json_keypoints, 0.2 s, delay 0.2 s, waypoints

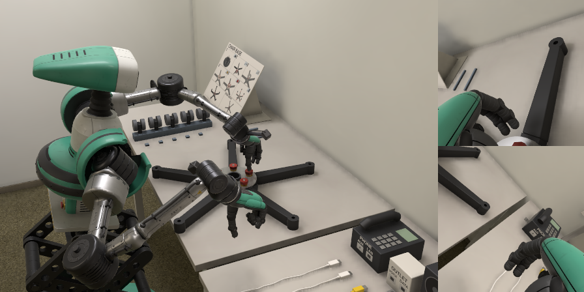R 347 -464 189, 1 -2 -100, 97 25 0, 52, tips 15 13 125, 24 80 125, 6 81 126, -10 40 66, -21 39 59. L 573 -19 92, 1 0 -100, -74 -67 0, 38, tips 15 -20 125, 24 -73 126, 6 -73 125, -10 -40 66, -22 -39 60. Base. Camera -69 -1395 954, 31 83 -46, 93 -37 -3
{"right": {"points": [346.1, -461.5, 308.7, 311.8, -472.8, 188.7, 381.7, -454.5, 188.8], "thumb": [14.9, 13.0, 124.6], "index": [24.1, 80.0, 125.5], "middle": [6.5, 80.6, 125.6], "ring": [-9.6, 40.0, 65.7], "little": [-21.4, 38.7, 59.5]}, "left": {"points": [572.0, -19.4, 211.6, 551.2, -38.7, 91.5, 594.3, -0.1, 91.7], "thumb": [15.2, -20.4, 124.8], "index": [23.6, -73.2, 125.5], "middle": [6.2, -73.3, 125.4], "ring": [-10.2, -40.3, 66.4], "little": [-21.7, -39.1, 60.0]}, "base": [0.0, 0.0, 0.000]}

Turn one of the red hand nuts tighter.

{"right": {"points": [345.8, -461.4, 309.3, 311.8, -472.3, 189.1, 381.8, -454.0, 189.4], "thumb": [15.0, 13.1, 124.7], "index": [24.1, 80.1, 125.5], "ring": [-9.6, 39.9, 65.1], "little": [-21.2, 38.6, 59.5]}, "left": {"points": [563.8, -7.6, 181.6, 542.7, -27.2, 61.5, 586.4, 12.0, 61.7], "thumb": [15.3, -20.4, 124.8], "index": [23.6, -72.8, 125.8], "middle": [6.2, -73.5, 125.4], "ring": [-10.4, -40.6, 65.5], "little": [-21.4, -39.1, 60.2]}, "base": [-0.1, -0.1, -0.001]}
